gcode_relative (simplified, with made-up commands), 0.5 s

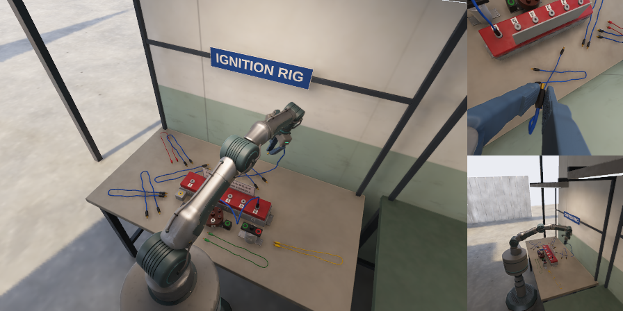R 654 -362 287, 5 28 -96, 90 41 17, 12. Base. Camera -274 -226 1179, 70 4 -71, 7 -100 2

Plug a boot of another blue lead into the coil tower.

G91 G1 X-50.8 Y-81.7 Z66.0 A-8.6 B0.9 C-0.9 S0.3
